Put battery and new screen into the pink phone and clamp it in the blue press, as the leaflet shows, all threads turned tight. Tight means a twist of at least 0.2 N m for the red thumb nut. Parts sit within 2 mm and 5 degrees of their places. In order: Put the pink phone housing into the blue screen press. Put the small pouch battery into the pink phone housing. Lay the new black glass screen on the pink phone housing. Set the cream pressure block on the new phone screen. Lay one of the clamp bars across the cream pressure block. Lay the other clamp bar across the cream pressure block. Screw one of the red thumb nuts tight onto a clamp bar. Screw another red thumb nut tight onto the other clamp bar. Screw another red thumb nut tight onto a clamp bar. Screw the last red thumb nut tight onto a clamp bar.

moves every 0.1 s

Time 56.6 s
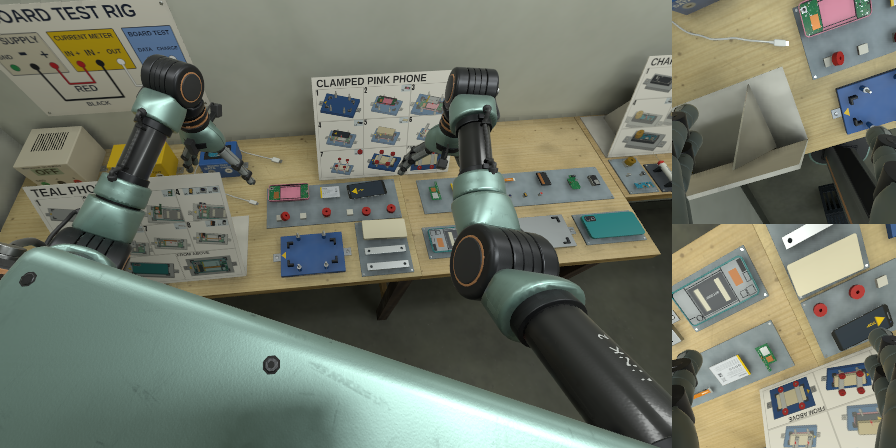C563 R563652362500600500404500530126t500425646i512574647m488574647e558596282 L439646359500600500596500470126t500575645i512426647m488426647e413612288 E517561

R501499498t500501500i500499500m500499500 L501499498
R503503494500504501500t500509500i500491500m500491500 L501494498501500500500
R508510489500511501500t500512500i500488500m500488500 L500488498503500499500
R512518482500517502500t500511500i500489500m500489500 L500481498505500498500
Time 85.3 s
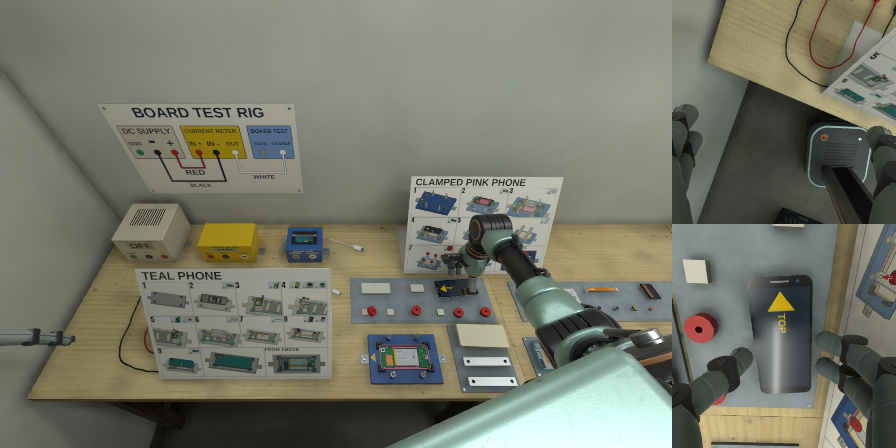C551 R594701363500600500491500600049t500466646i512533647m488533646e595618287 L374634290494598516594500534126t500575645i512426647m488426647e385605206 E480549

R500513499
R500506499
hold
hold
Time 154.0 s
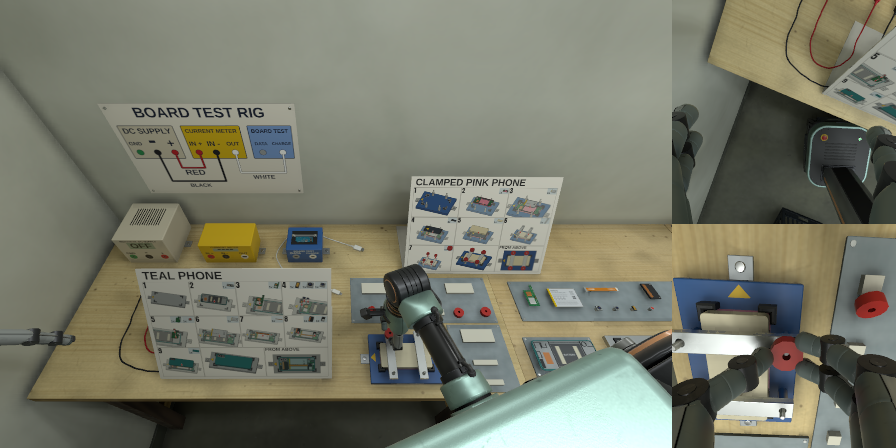C551 R540696325500600500501500600016t500483644i512517646m488516646e568635251 L375634290494598516594500534126t500575645i512426647m488426647e386605207 E480549

R500499500500560500500
R500499500500559500500
R500499500500560500500
R500499501500560500500
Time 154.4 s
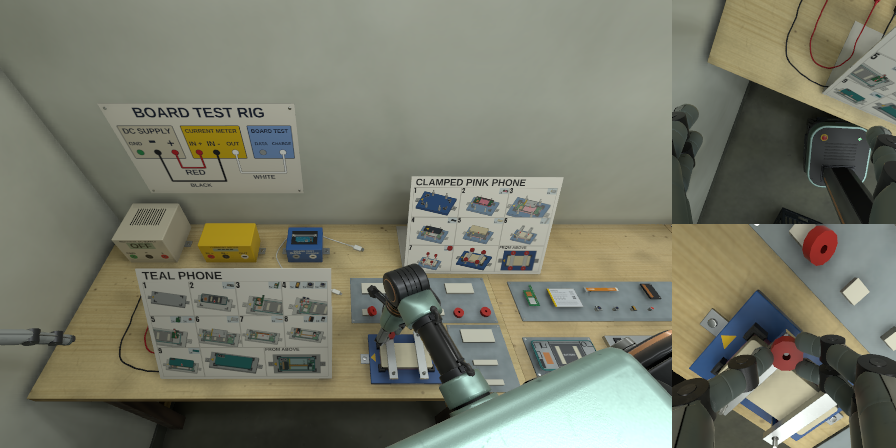C551 R540696325500600500575500566016t500483644i512517646m488516646e568635251 L375634290494598516594500534126t500575645i512426647m488426647e386605207 E480549

R500499501500559500500
R500499501500560500500
R500499501501559500500
R501499501501560500500
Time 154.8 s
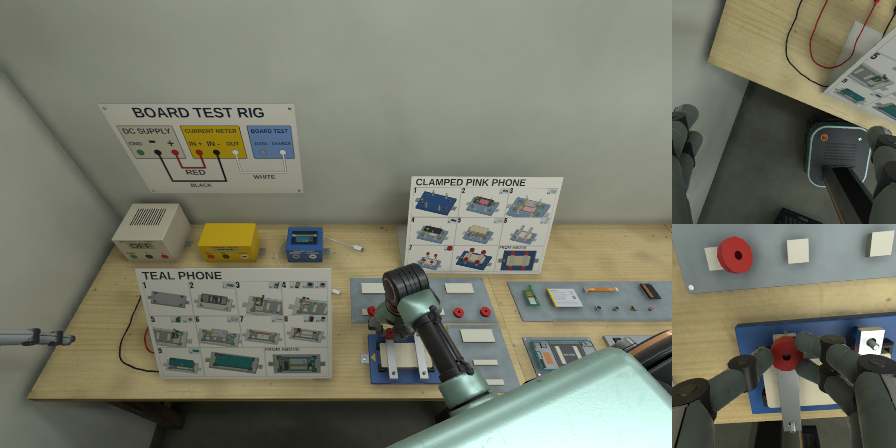C551 R539697326500600500599500487016t500483644i512517646m488516646e567635251 L374634290494598516594500534126t500575645i512426647m488426647e386605207 E480549

R501499501500560500500
R501499501500560500500
R501499501500554500500t500515494i500486495m500487495
R501499500500533500500t500504499i500496499m500496499
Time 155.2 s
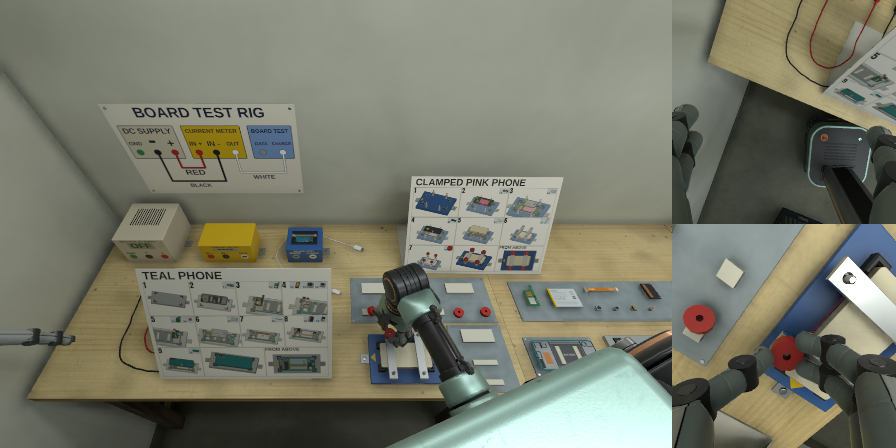C551 R540697326500600500561500421017t500483644i512517647m488517646e568635251 L375634290494598516594500534126t500575645i512426647m488426647e386605207 E480549

R501499500500513500500t500499500i500501500m500501500
Rt500498500i500502500m500502500
hold
hold
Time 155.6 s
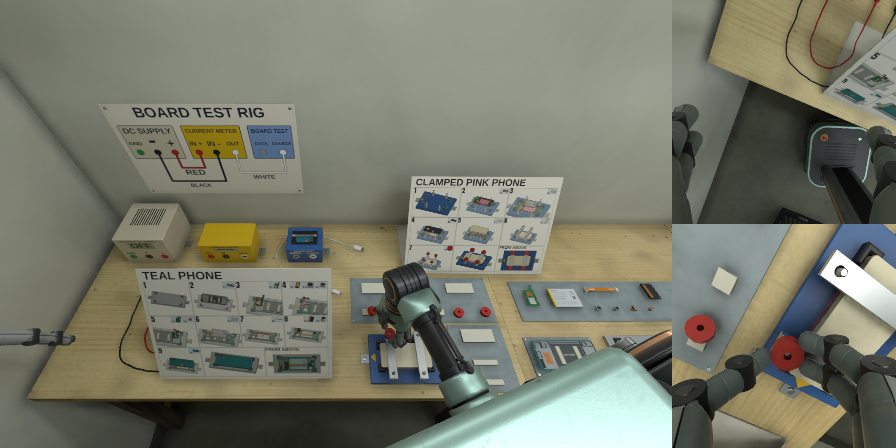C551 R540696326500600500557500418022t500481645i512520647m488519647e568635252 L375634290494598516594500534126t500575645i512426647m488426647e386605207 E480549

R501500499500494500500
R501499499500474500500
R500499499500453500500i500500499
R500499499500443501500
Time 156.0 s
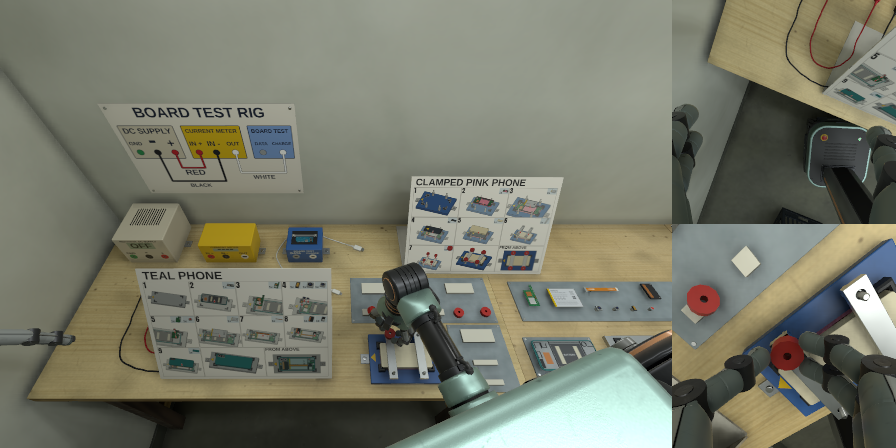C551 R539696326500600500587500451022t500481645i512520647m488519647e567635252 L375634290494598516594500534126t500575645i512426647m488426647e386605207 E480549

R501500499500441501500
R501500499501441500500i500499500
R501500498501440500500m500500499
R501499498500441500500
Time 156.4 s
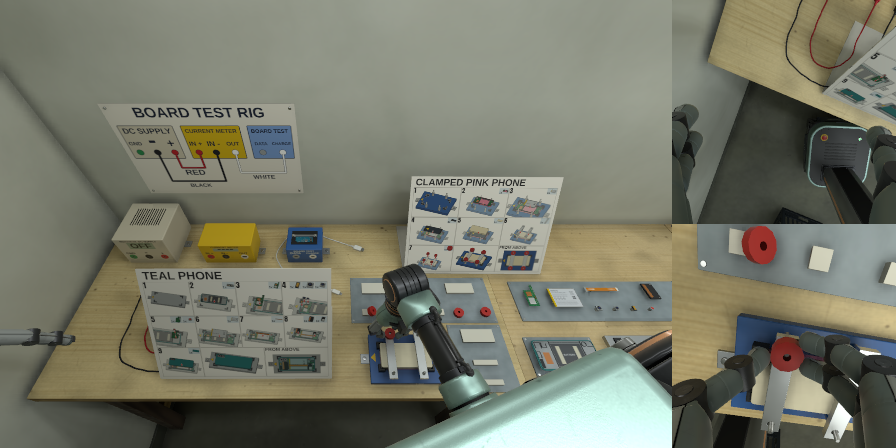C551 R539697325500600501594500533022t500480645i512520646m488520646e567635251 L375634290494598516594500534126t500575645i512426647m488426647e386605207 E480549

R502499498500441500500
R502499499500441500500m500499500
R502500499500440500500
R502500499500441500500
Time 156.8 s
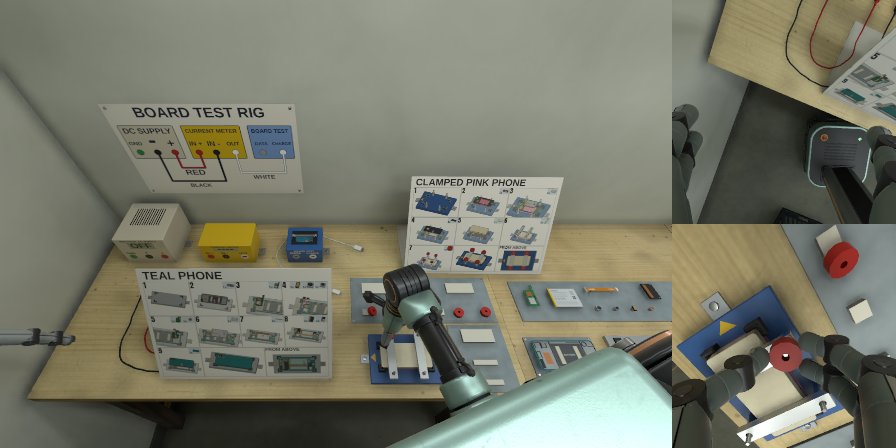C551 R540696325500600500538500592022t500480645i512519646m488519646e568635251 L375634290494598516594500534126t500575645i512426647m488426647e386605207 E480549

R502500499500441500500t500501499
R502499499500440500500
R502499499500441500500t500502499
R502499500500440500500
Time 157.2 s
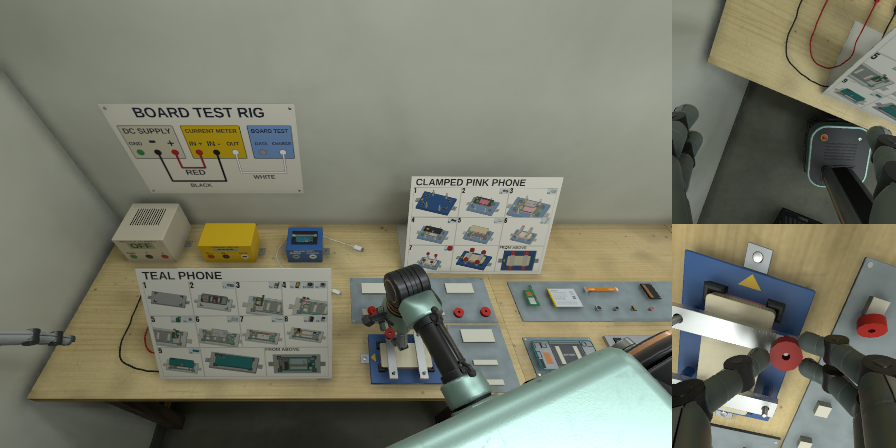C551 R540696325500600500456500590022t500480644i512519646m488519646e568635251 L375634290494598516594500534126t500575645i512426647m488426647e386605207 E480549

R502500500500440500500
R501500500500440500500
R501500500500441500500
R501499501500440501500t500502500
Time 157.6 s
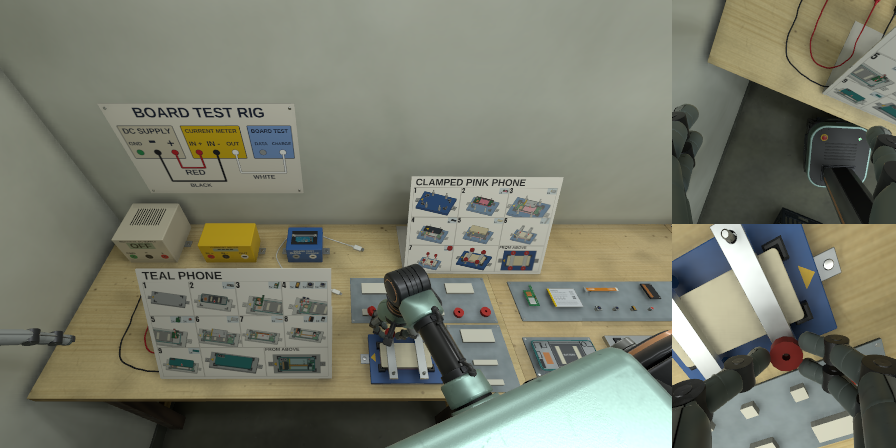C551 R540697325500600500403500525022t500481644i512519646m488519646e568635251 L375634290494598516594500534126t500575645i512426647m488426647e386605207 E480549

R501499501500440501500
R500499501500441500500
R500500500500446500500t500498501i500495500m500496500
R500500500500467500500t500497501i500499500
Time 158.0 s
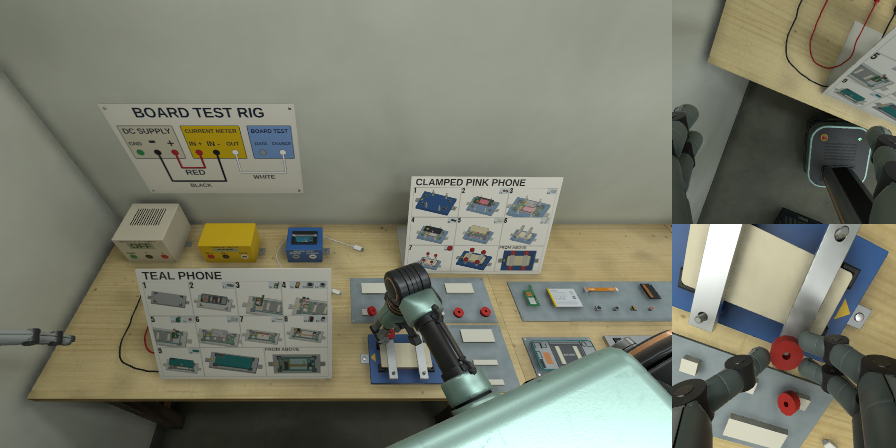C551 R540697326500600500413500450021t500480645i512519647m488518646e569635252 L375634290494598516594500534126t500575645i512426647m488426647e386605207 E480549

R501499500500487500500t500499501m500501501
Rt500510497i500493497m500495498
Rt500519492i500486494m500488495
Rt500523489i500481492m500483493
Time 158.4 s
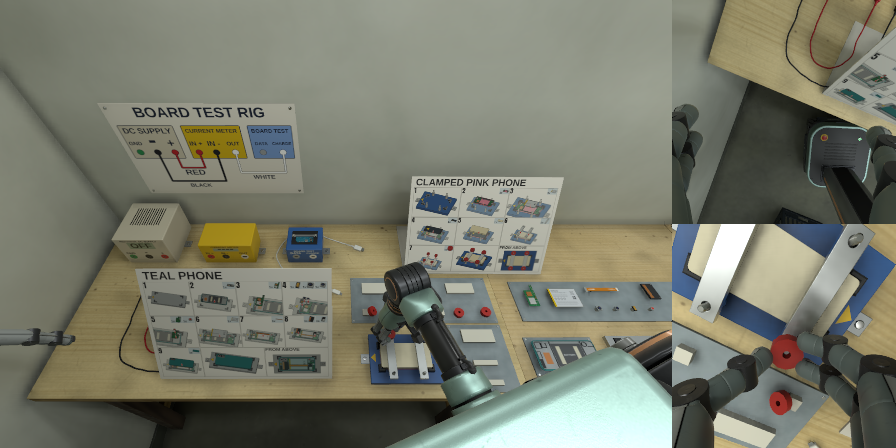C551 R540696326500600500416500446017t500483644i512518646m488516646e569635252 L375634290494598516594500534126t500575645i512426647m488426647e386605207 E480549

hold
R501499498i500481493m500483494
Rt500520491
hold
Rm500484493
R501500498500505500500
R501500498500526500500
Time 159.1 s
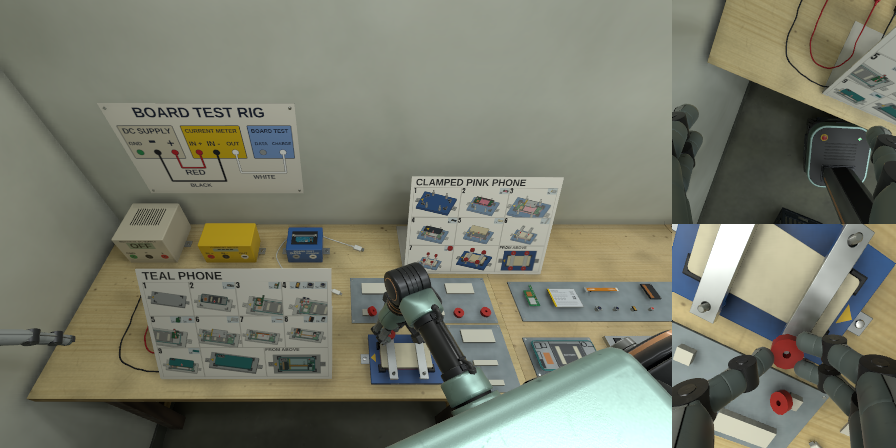C551 R540696326500600500415500448016t500484644i512518646m488515646e569635251 L375634290494598516594500534126t500575645i512426647m488426647e386605206 E480549

R501500498500547500500
R501500498500557501500
R501499497500560501500
R500499497500560500500
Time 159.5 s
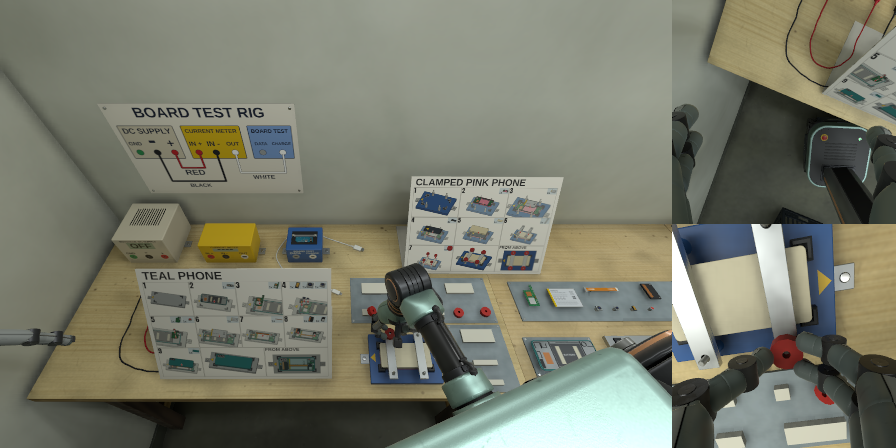C551 R540696326500600501402500521016t500483644i512517646m488515646e569635251 L375634290494598516594500534126t500575645i512426647m488426647e386605207 E480549

R500500498500559500500
R499500498500559500500
R499499498500561501500
R499499498500561501500
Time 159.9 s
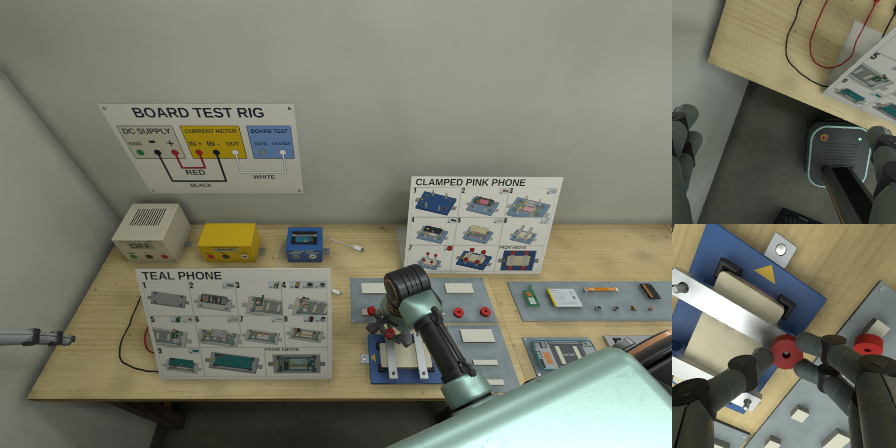C551 R540697325500600500451500587016t500483644i512517646m488515646e568635251 L374634290494598516594500534126t500575645i512426647m488426647e386605207 E480549

R499500499500561501500
R498500499500561500500
R498499500500561500500
R498499500500561500500
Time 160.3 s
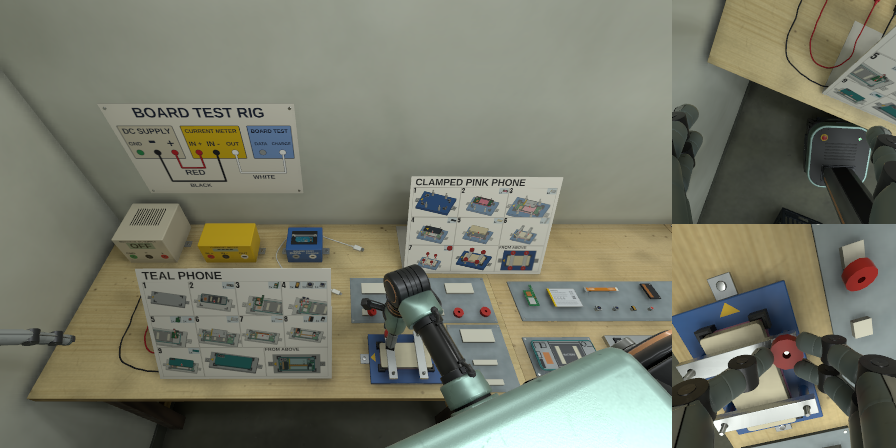C551 R540697325500600500534500594016t500483644i512517646m488515646e568635251 L374634290494598516594500534126t500575645i512426647m488426647e386605207 E480549

R499500501500561500500
R499500501500560500500
R499499502501558500500
R500499502501553500500
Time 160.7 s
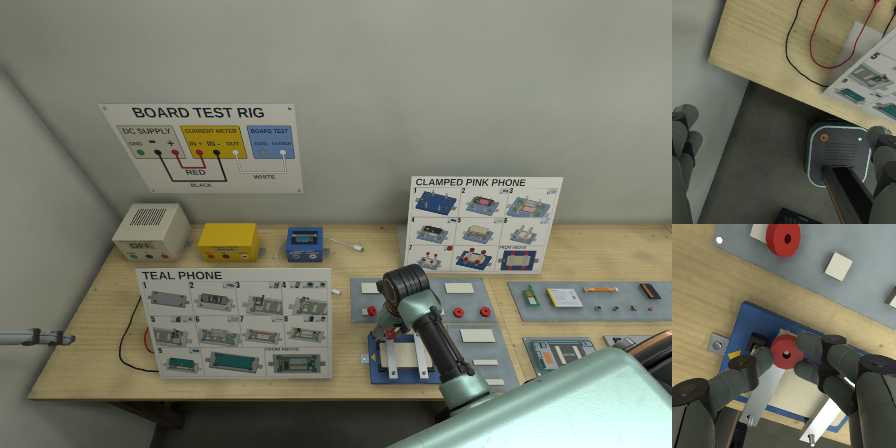C551 R540697325500600500593500536016t500483644i512517646m488515646e568635251 L374634290494598516594500534126t500575645i512426647m488426647e386605207 E480549

R500500502501546500500
R501500502500542500500
R501499502500542500500
R501499502500542500500
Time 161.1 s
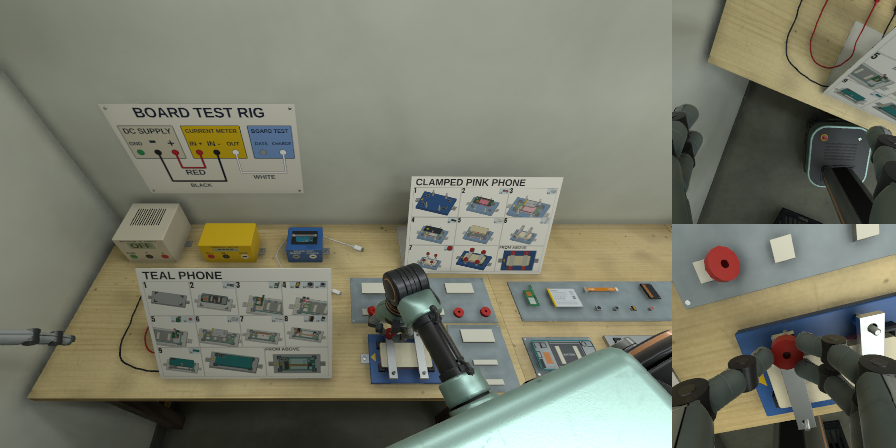C551 R539697326500600500597500474016t500483644i512517646m488516646e568635252 L375634290494598516594500534126t500575645i512426647m488426647e386605207 E480549

R501500501500538500500
R501500499500524500500m500480492
R500500498500509500500
R500501498
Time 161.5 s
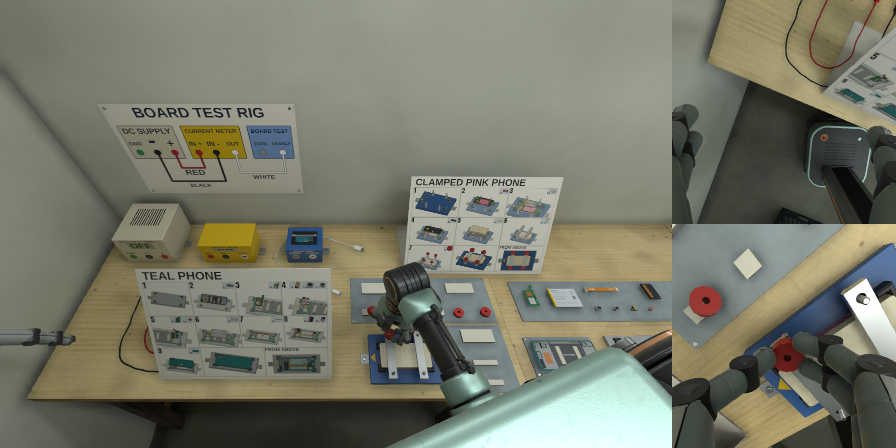C551 R540696326500600501582501442015t500485643i512515646m488519647e568635252 L374634290494598516594500534126t500575645i512426647m488426647e386605207 E480549

Rt500518492i500485493m500478490
Rt500512495i500490496m500484494
Rt500499501i500499500m500496499
Rt500494502i500503501m500501500
Rt500493502i500505501m500503500
Rt500491502i500505500m500503500
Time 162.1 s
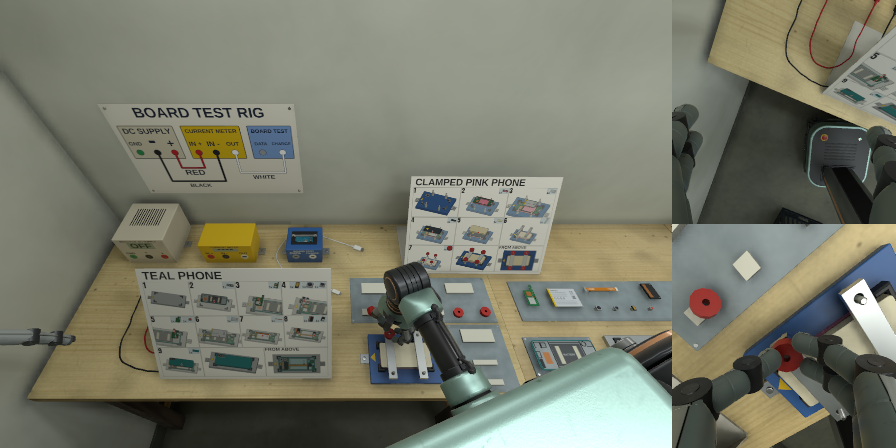C551 R540696327500600501581501442012t500489641i512515646m488521647e568635252 L374634290494598516594500534126t500575645i512426647m488426647e386605207 E480549

Ri500504500m500503499
Rt500491503i500503500m500502500
Rt500491503
R500502499500495500500t500492502
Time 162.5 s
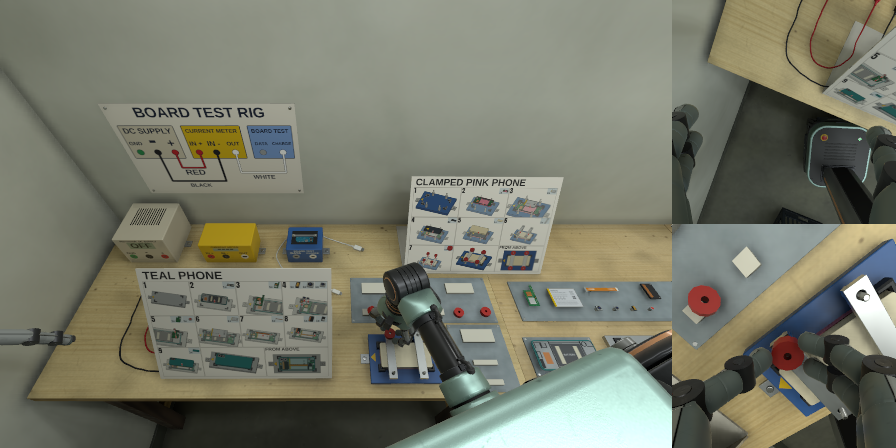C551 R540696326500600500581500442023t500481643i512519646m488523647e568635252 L375634290494598516594500534126t500575645i512426647m488426647e386605207 E480549

R501500499500474500500t500497501
R501499498500453500500t500501500
R501499498500444500500t500503500
R501499498500442500500
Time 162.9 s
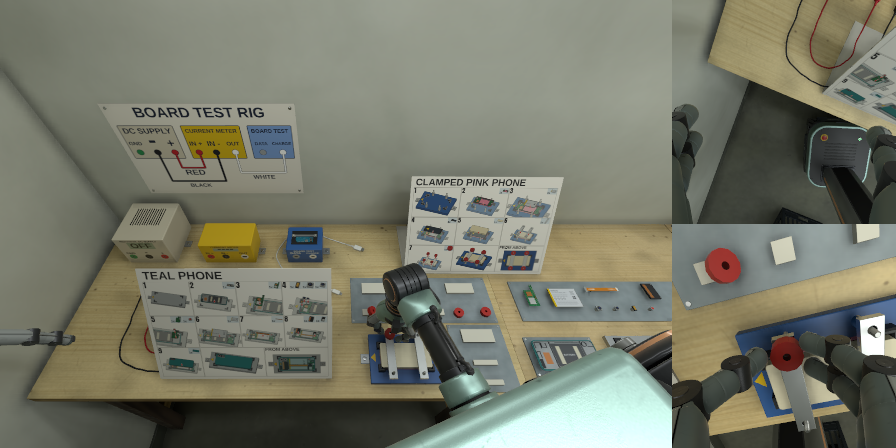C551 R539697326500600500600500492026t500479644i512520646m488523647e568635251 L375634290494598516594500534126t500575645i512426647m488426647e386605207 E480549

R501499498500441500500t500501500i500502500
R501499499501441500500t500498501
R501500499500441500500
R502500499500442500500t500497501i500502501
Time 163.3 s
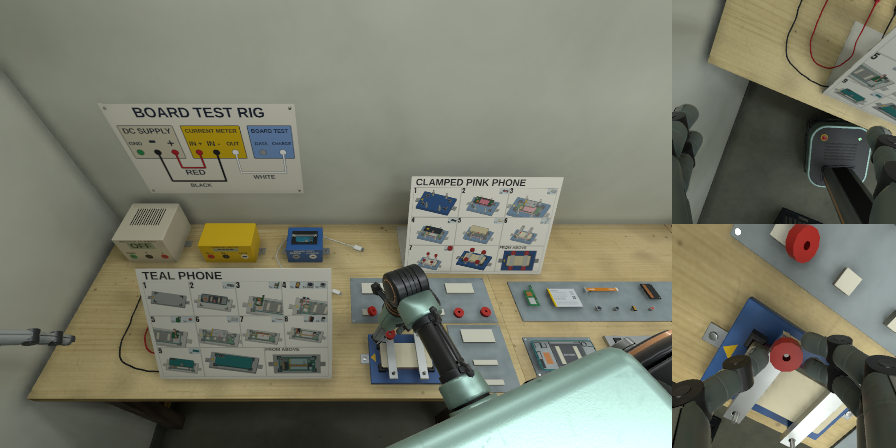C551 R539697325500600500572500569027t500479645i512521646m488523647e567635251 L375634290494598516594500534126t500575645i512426647m488426647e386605207 E480549

R502499499500442501500
R502499499500447501500t500504501i500496501m500495500
R502499499500466500500t500504501i500495500
R501500499t500504500i500494500m500495500
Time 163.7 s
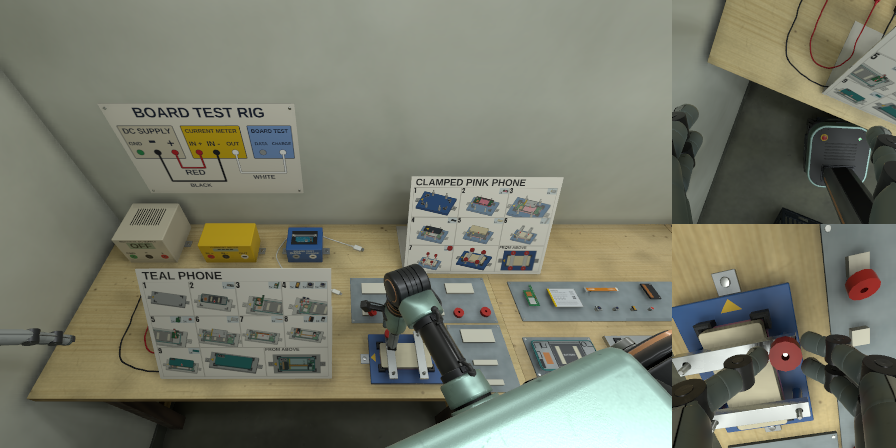C551 R540697325500600500511500599023t500480646i512520647m488520647e568635251 L375634290494598516594500534126t500575645i512426647m488426647e386605207 E480549

Rt500500499i500494500m500495500
Ri500494500m500498500
Rt500507498i500496498m500496498
Rt500517494i500490496m500489496
Rt500524490i500486493m500485494
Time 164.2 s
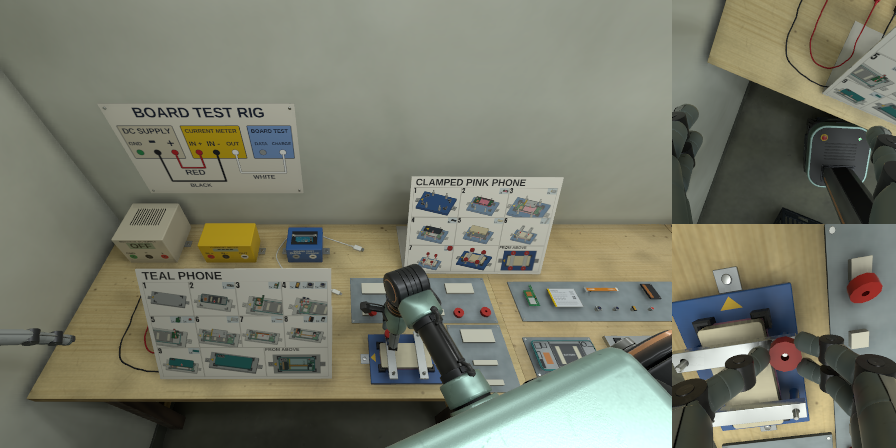C551 R540697325500600500510500599019t500481645i512516647m488517646e568635251 L375634290494598516594500534126t500575645i512426647m488426647e386605207 E480549

R501499499m500485494
Ri500484494m500484494
Ri500484493
Ri500483493
hold
R501499500500502500500t500523489i500482493m500482493
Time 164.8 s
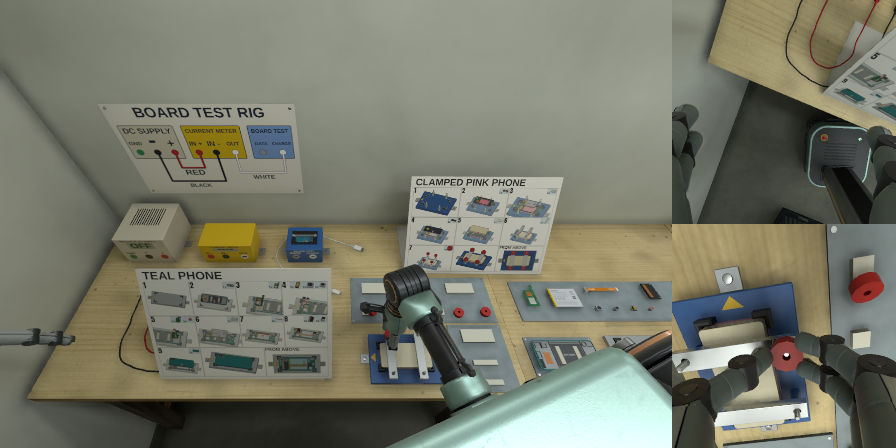C551 R540697325500600500510500599017t500483645i512516646m488517646e568635251 L375634290494598516594500534126t500575645i512426647m488426647e386605207 E480549

R501499500500512500500
R500499500500523500500i500482492
R500499500500529500500
R501499500500527500500
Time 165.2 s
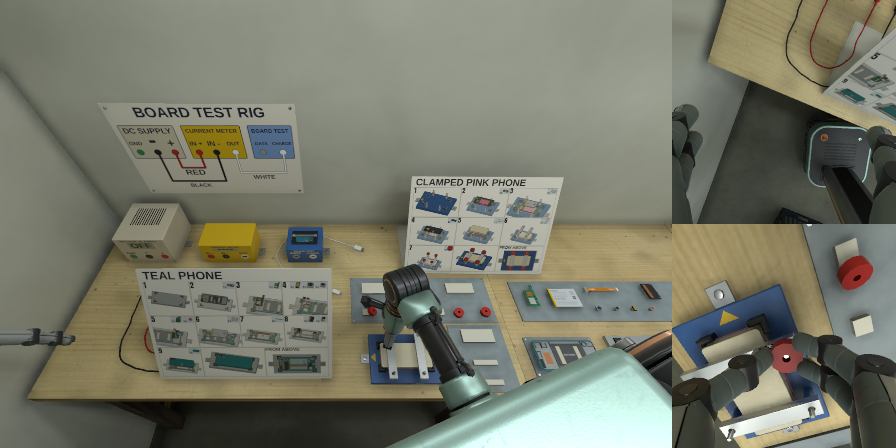C551 R540697325500600500536500593016t500483645i512514646m488517646e568635251 L375634290494598516594500534126t500575645i512426647m488426647e386605207 E480549

R502499499500517500500i500485494m500481492
hold
hold
Rt500522490i500488495
Rt500511496i500494498m500490497
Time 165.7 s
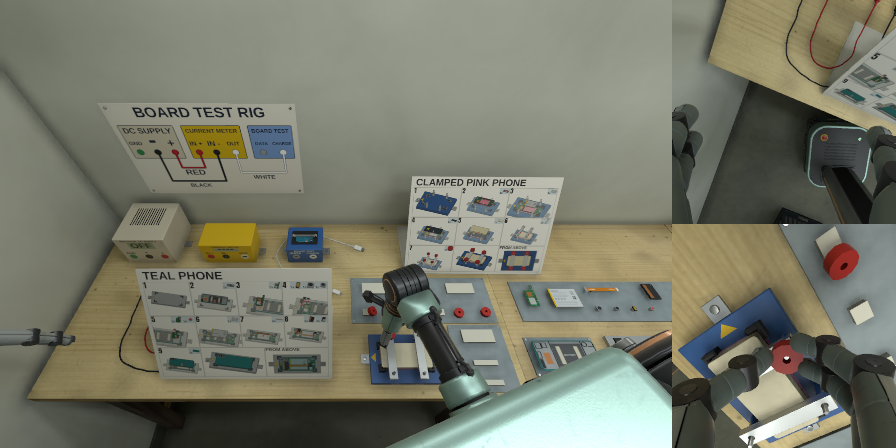C551 R539697325500600500549500587016t500483645i512513646m488518647e568635251 L375634290494598516594500534126t500575645i512426647m488426647e386605206 E480549

Rt500499500i500501500m500500501
Rt500498500i500502500m500501500
Rt500497500i500503500m500502500
Rt500497499i500503499m500503499
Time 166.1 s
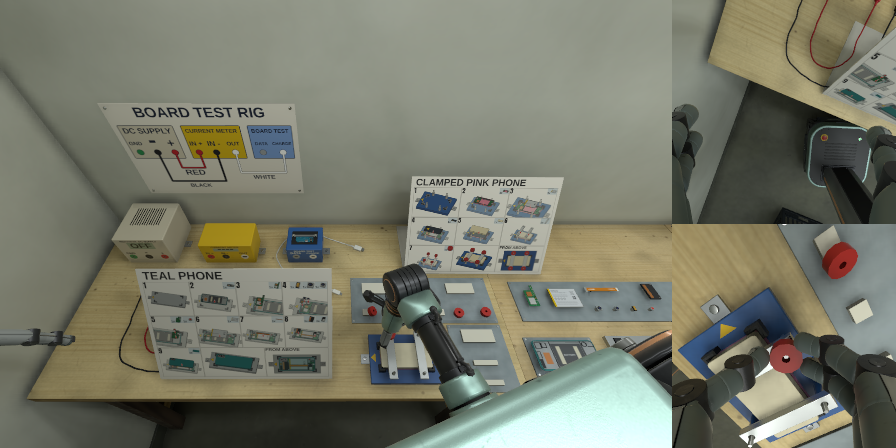C551 R540697325500600500549500587022t500480645i512516646m488520647e568635251 L375634290494598516594500534126t500575645i512426647m488426647e386605206 E480549

Rt500496500i500507500m500504500
Ri500508500m500503500
hold
Ri500503501
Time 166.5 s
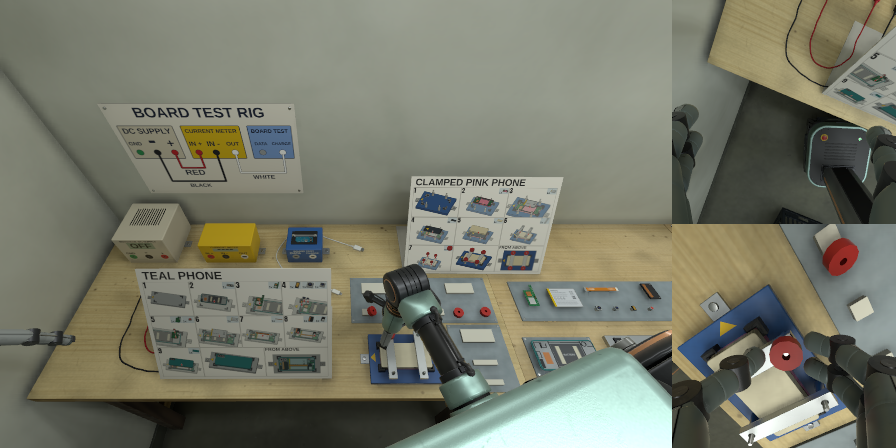C551 R540697325500600500549500587030t500476645i512524646m488524647e568635251 L375634290494598516594500534126t500575645i512426647m488426647e386605207 E480549

Rt500499500
Ri500499500
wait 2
R502489500
R504480500500498500500
R514479504500488500500
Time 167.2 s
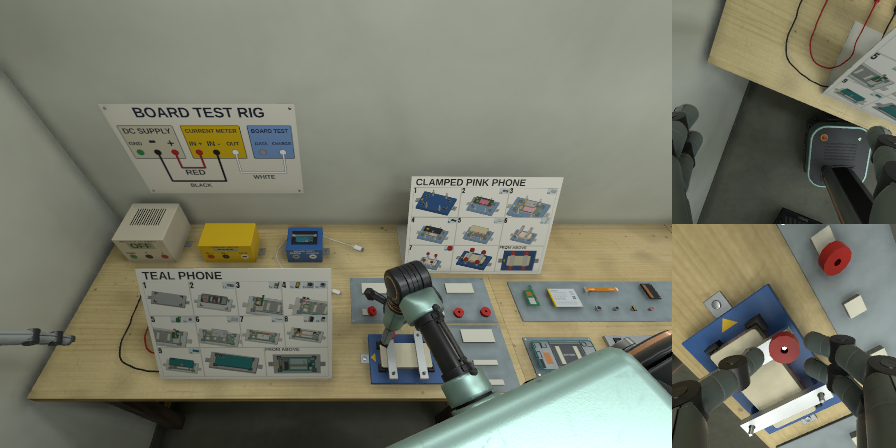C551 R540693325500600500549500587031t500476645i512523646m488524647e569635251 L375634290494598516594500534126t500575645i512426647m488426647e386605207 E480549

R526483508500477500500
R540490513500466500500
R548496516500459501500
R553500517500456501500
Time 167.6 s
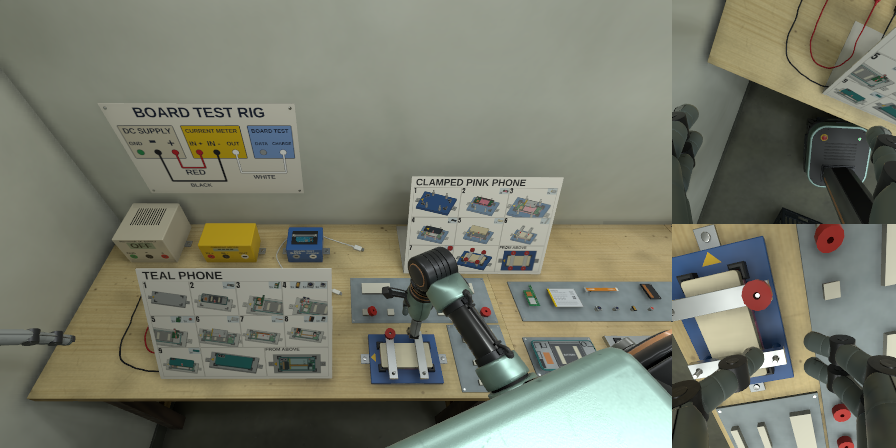C551 R554688330500600500507500600031t500476645i512523646m488524647e586631257 L375634290494598516594500534126t500575645i512426647m488426647e386605207 E480549

R553500517500456500500
R552499517500455500500
R550499517500456500500
R549500517500457500500
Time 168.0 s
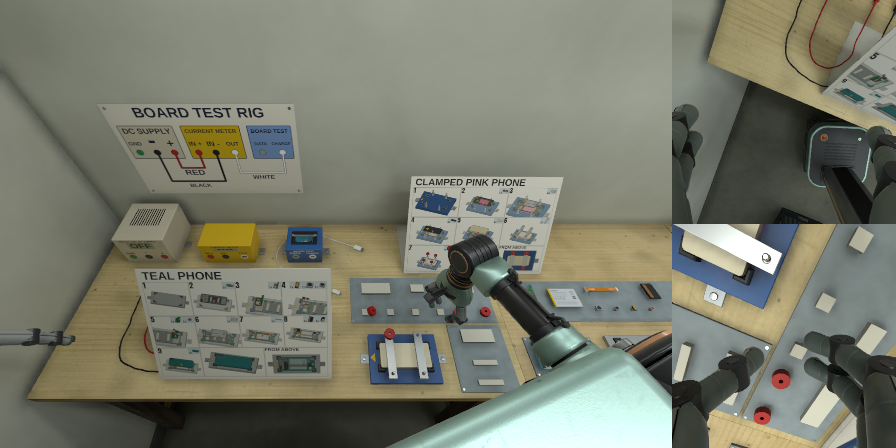C551 R575688338500600500446500584031t500476645i512523646m488524647e605620265 L374634290494598516594500534126t500575645i512426647m488426647e385605207 E480549

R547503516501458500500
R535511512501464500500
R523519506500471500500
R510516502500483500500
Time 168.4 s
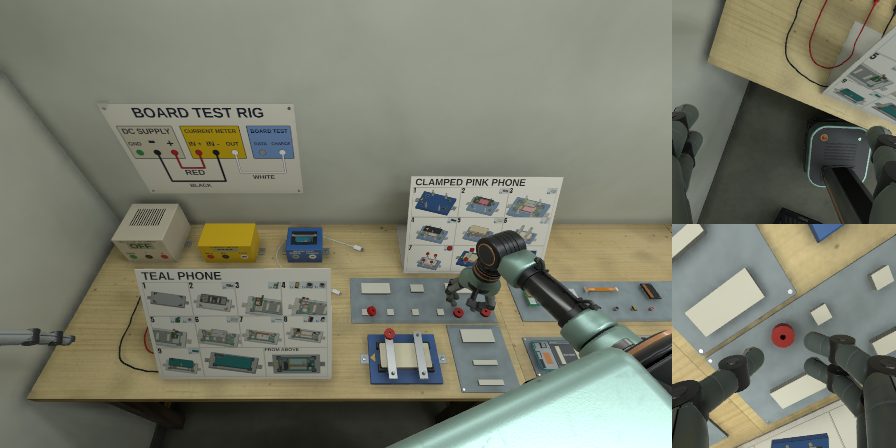C551 R590693343500600500411500546031t500476645i512523646m488524647e611615269 L374633290494598516594500534126t500575645i512426647m488426647e385605207 E480549

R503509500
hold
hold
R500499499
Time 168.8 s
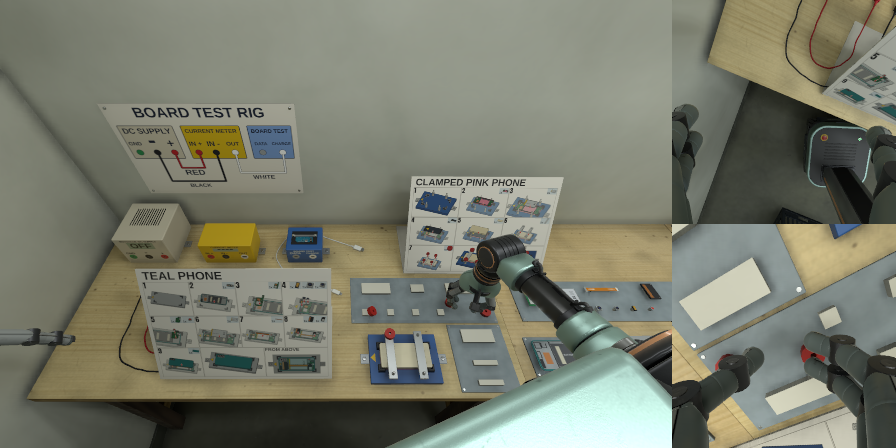C551 R591696344500600500409500541031t500476645i512523646m488524647e610616269 L375634290494598516594500534126t500575645i512426647m488426647e386605207 E480549

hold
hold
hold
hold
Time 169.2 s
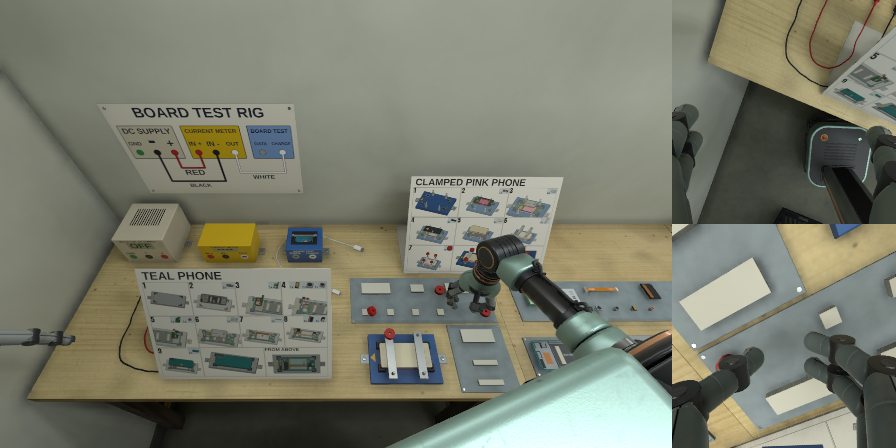C551 R591696344500600500409500541031t500476645i512523646m488524647e610616269 L374634290494598516594500534126t500575645i512426647m488426647e385605207 E480549

hold
R496500506500507500500
R492500514500515500500
R487500524500526500500
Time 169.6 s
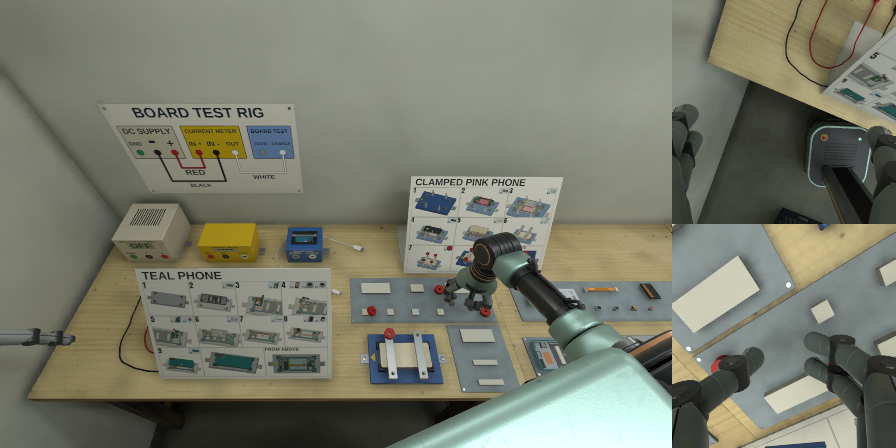C551 R589696347500600500414500550031t500476645i512523646m488524647e606618271 L374633290494598516594500534126t500575645i512426647m488426647e385605207 E480549

R484501530500533500500
R483501532500534500500
R485501527500530500500
R490500518501518500500
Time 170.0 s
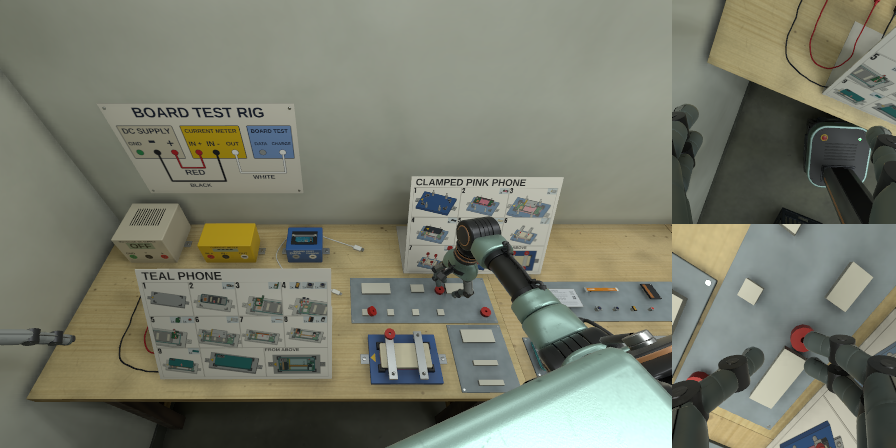C551 R583697359500600499445500583031t500476645i512523646m488524647e595621282 L375634290494598516594500534126t500575645i512426647m488426647e386605206 E480549

R495500509501507500500
hold
hold
hold
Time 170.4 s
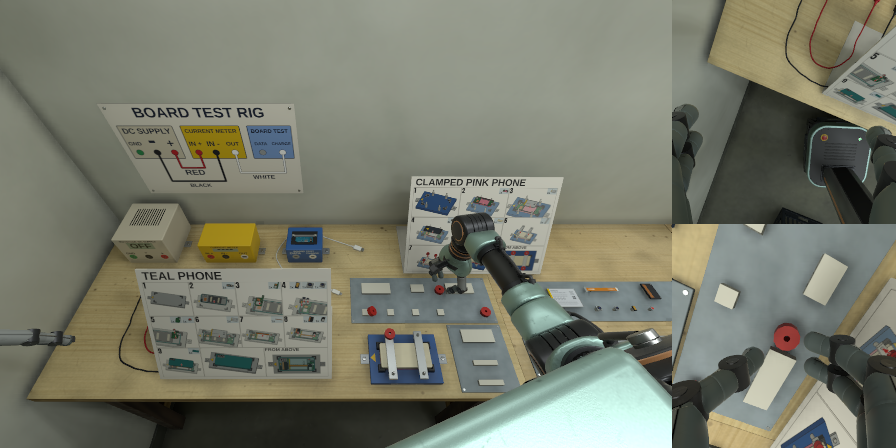C551 R582697361500600500450500587031t500476645i512523646m488524647e592622284 L375633290494598516594500534126t500575645i512426647m488426647e385605206 E480549

hold
R500507500
R499515500
R499520500
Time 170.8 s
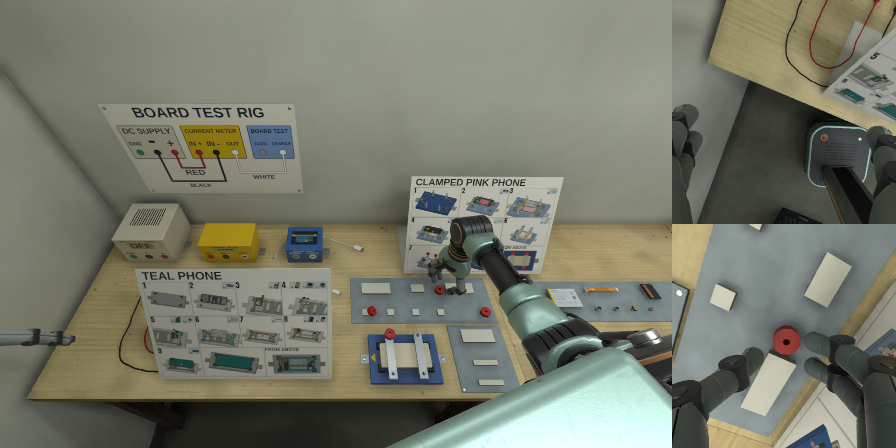C551 R581700361499600500450500587031t500476645i512523646m488524647e590622285 L375634290494598516594500534126t500575645i512426647m488426647e386605206 E480549

R500518500
R501512499
R500505499
hold
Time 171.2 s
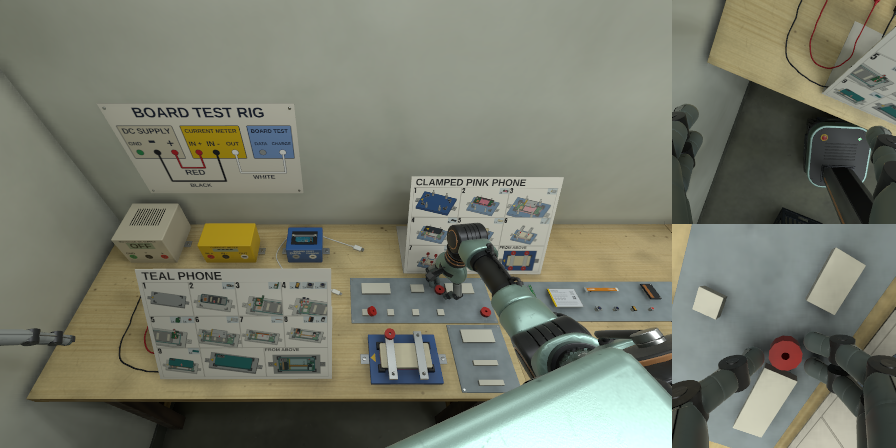C551 R582706361499600500450500587031t500476645i512523646m488524647e588623286 L375634290494598516594500534126t500575645i512426647m488426647e386605206 E480549

hold
Rt500503500i500496500m500495499
Rt500504500m500494499
Rt500504500i500496500
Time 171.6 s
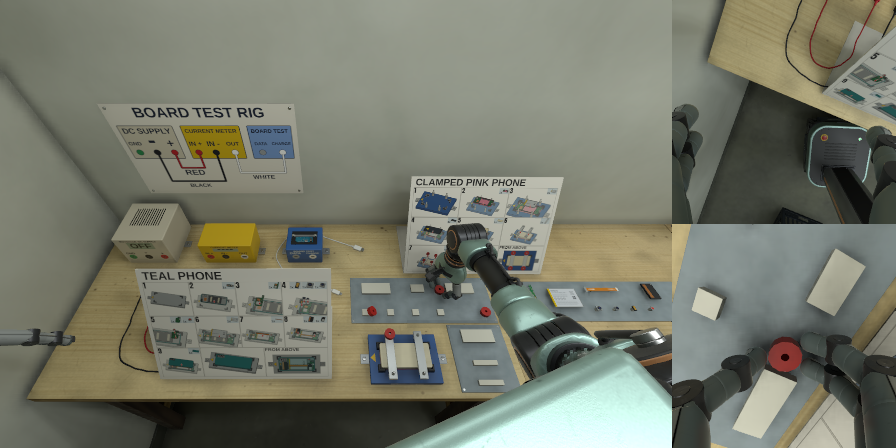C551 R581706362500600500450500587025t500478645i512520646m488520646e588623286 L375634290494598516594500534126t500575645i512426647m488426647e386605206 E480549

Rt500504500i500496500m500496500
Rt500504500i500496500m500496500
Rt500499500i500496500m500499500
Rt500501500i500499500
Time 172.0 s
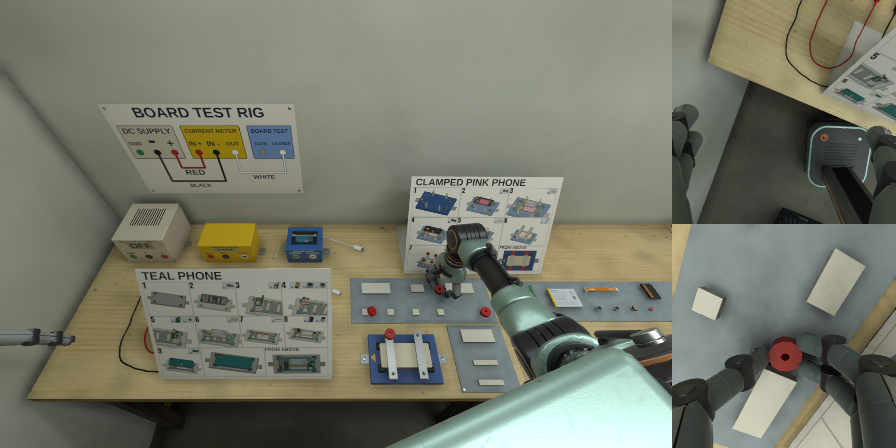C551 R581706362500600500450500587021t500479646i512517647m488518647e588623286 L375634290494598516594500534126t500575645i512426647m488426647e386605206 E480549

Rt500505498i500497499m500496499
Rt500511496i500494498m500493498
Rt500510497
hold
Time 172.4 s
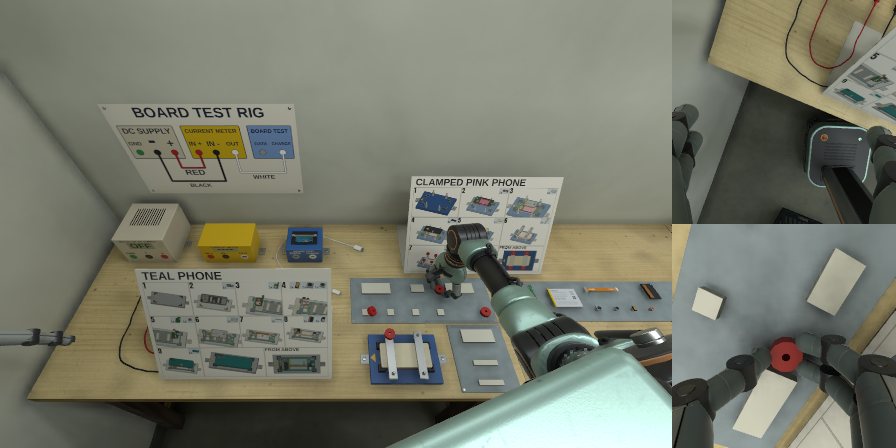C551 R581706362500600500450500587018t500482645i512517647m488517646e588623286 L375634290494598516594500534126t500575645i512426647m488426647e386605206 E480549

Ri500493498m500493498
hold
hold
R501490499t500509497
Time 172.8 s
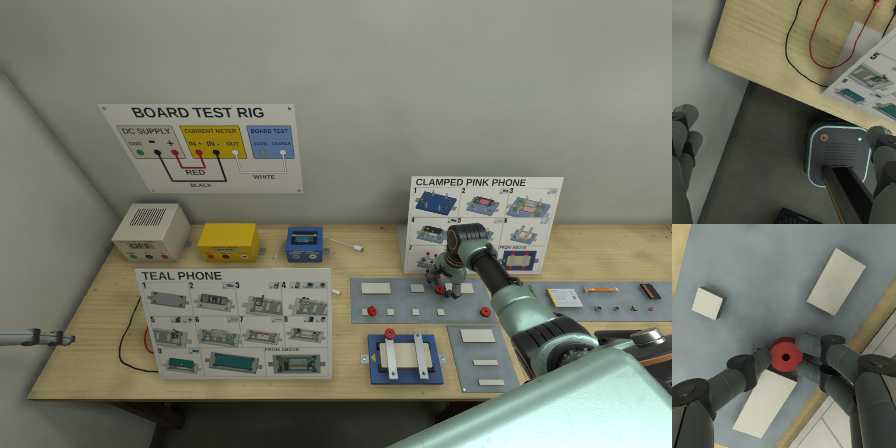C551 R581706362500600500450500587018t500482645i512517646m488517646e588623286 L375634290494598516594500534126t500575645i512426647m488426647e386605206 E480549

R501479499i500493497m500492497
R500467496500496500500
R497462490500489500500
R493467481500473500500t500510496
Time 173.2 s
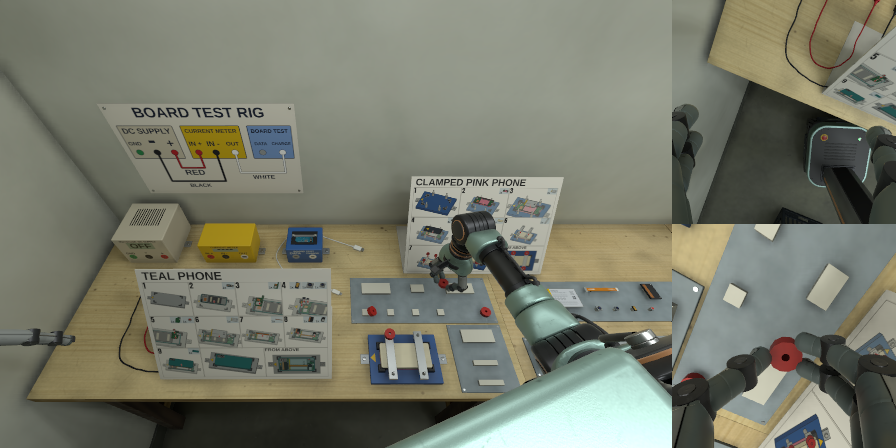C551 R581692359500600501440499580018t500482645i512517646m488517646e594622282 L375634290494598516594500534126t500575645i512426647m488426647e385605206 E480549

R489478471500458500500t500511495i500492497m500491497
R486490464499452500500t500512495
R486496462500451500500i500491497
R485499462500450500500t500511496
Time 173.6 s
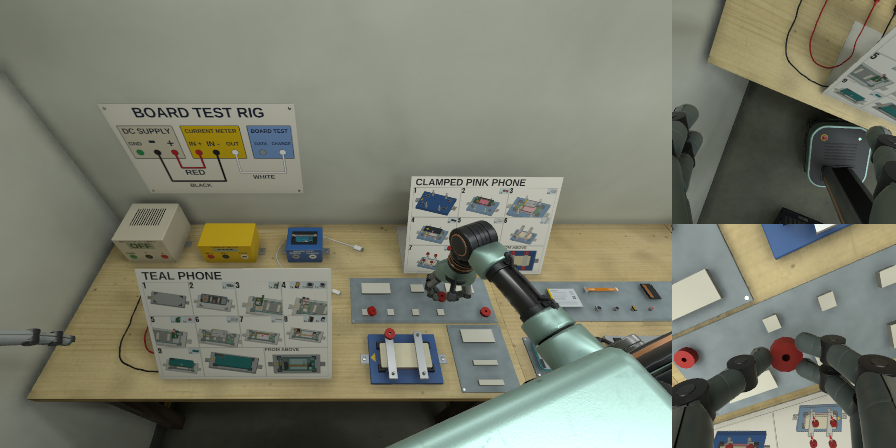C551 R575688345500600501403500525018t500482645i512517646m488517646e601622271 L375634290494598516594500534126t500575645i512426647m488426647e386605206 E480549

R485500462500450500500
R485500462499450500500
R485500462499450500500
R485500462499449500500
